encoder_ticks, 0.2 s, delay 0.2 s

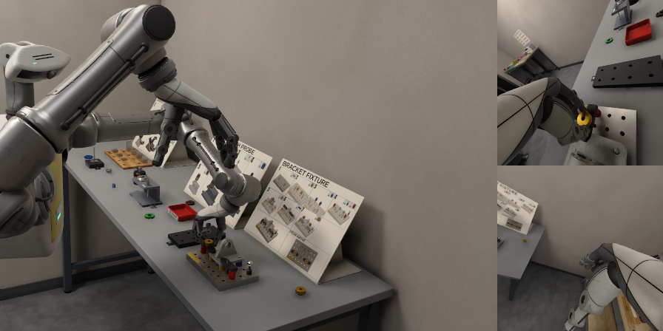R joints 13 109 36 104 -72 96 -153, 400 -397 541, 0 0 -100, 100 0 0, 104, tips 9 -10 133, 25 112 135, 7 113 135, -11 113 131. L joints 83 45 -92 99 113 -99 -141, 548 201 77, 0 0 -100, 87 -48 0, 20, tips 15 -31 134, 26 -70 135, 7 -66 134, -11 -47 60. Torso joints 770. Base. Camera 275 -1264 815, 24 92 -31, 97 -23 7
2195,3291,2454,3227,1224,3138,311,104,9,-10,133,25,112,135,7,113,135,-11,113,131,2997,2557,1005,3169,3333,927,439,20,15,-31,134,26,-70,135,7,-66,134,-11,-47,60,770,0,0,2048

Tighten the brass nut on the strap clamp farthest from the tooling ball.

2195,3291,2453,3227,1224,3137,311,104,9,-10,133,25,112,135,7,113,135,-11,113,131,2996,2557,1005,3170,3333,927,439,32,14,-24,133,25,-77,135,7,-74,134,-11,-46,61,770,0,0,2048
